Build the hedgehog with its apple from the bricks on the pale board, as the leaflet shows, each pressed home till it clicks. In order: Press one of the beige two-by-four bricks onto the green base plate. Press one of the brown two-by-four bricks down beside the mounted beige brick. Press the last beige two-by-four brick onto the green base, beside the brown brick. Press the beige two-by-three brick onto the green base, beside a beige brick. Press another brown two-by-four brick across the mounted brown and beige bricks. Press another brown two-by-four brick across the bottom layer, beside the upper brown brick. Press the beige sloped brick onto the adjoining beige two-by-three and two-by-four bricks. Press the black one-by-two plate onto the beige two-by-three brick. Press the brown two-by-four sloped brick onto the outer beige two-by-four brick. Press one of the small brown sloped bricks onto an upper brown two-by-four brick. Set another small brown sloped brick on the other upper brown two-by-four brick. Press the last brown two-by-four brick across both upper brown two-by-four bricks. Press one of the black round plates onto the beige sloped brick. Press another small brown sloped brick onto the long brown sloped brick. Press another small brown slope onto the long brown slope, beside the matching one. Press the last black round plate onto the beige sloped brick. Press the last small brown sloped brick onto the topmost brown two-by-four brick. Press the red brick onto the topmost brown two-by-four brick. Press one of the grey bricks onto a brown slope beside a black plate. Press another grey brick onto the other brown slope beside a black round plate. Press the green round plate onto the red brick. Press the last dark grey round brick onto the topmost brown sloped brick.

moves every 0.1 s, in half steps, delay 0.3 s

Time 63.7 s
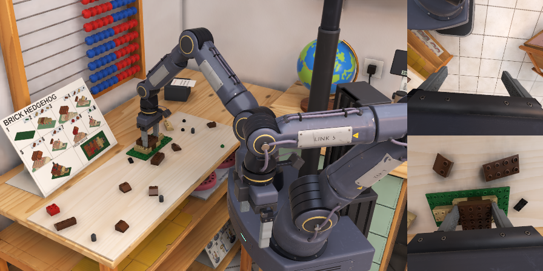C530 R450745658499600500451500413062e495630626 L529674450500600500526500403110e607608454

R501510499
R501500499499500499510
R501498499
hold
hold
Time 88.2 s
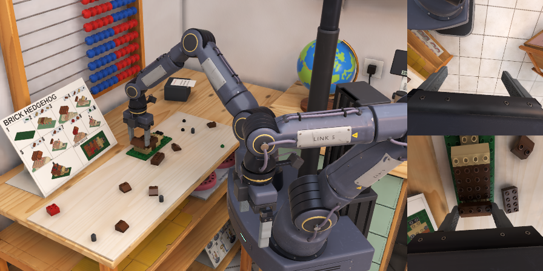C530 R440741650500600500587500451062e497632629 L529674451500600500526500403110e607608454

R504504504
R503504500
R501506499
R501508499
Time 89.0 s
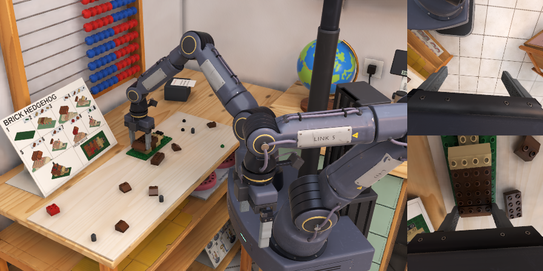C530 R440745651499600500587501451062e495634630 L529674450500600500526500403110e607608454

hold
R501506499
R501500499500500500510
R501498499
hold
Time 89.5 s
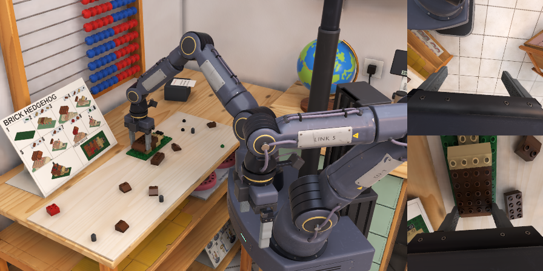C530 R440746651500600500587501451062e495635631 L529674450500600500526500403110e607608454

hold
R501496499
R501482499
R503468500
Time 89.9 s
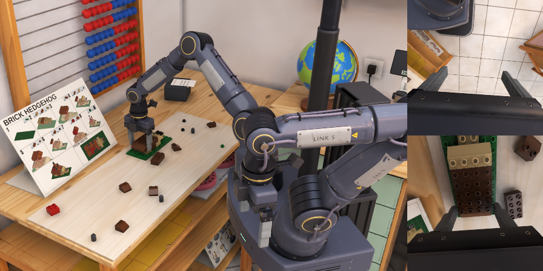C530 R440746651500600500587500451072e495634630 L529674451500600500526500403110e607608454

R508458506500506500500
R519458515500516500475
R539472529500534500500
R558488544499550499500
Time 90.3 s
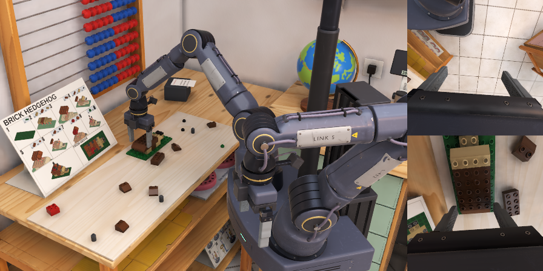C530 R441741651500600500587501451072e496632630 L529674451500600500526500403110e607608454

R576498560500566500500
R587500569500576500500
R593498572500582500500
R594498573500584500500
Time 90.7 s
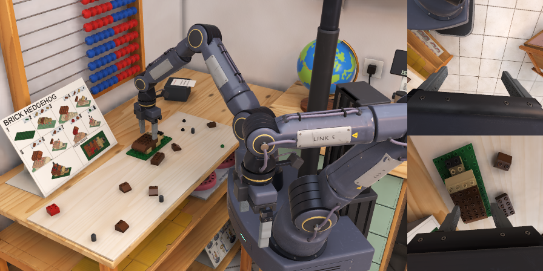C530 R450737659500600500569500427054e502628630 L529674451500600500526500403110e607608454

R597498576500584500500
R596498577500582500500
R594498576500584500500
R594498573500584500500
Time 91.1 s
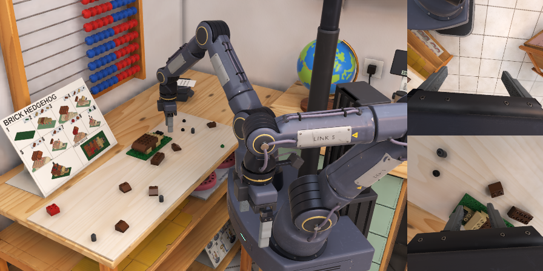C530 R470737674500600500513500401047e508625632 L529674451500600500526500403110e607608454

R594500573500582500500
R590500572500578500500e525522529
R586498567500574500500
R578500559501568499500
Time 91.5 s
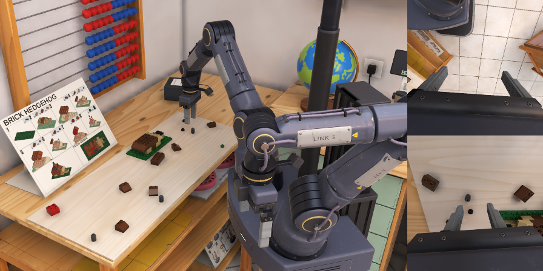C530 R491737691500600500452500413047e514627636 L529674451500600500526500403110e607608454

R554512542501550499500
R536526529500532500500
R519530515500516500500
R506526503
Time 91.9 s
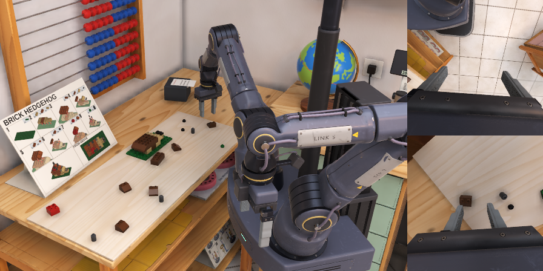C530 R508737705500600500414500449047e518632642 L529674451500600500526500403110e607608454

R500512497
hold
R500498497
hold
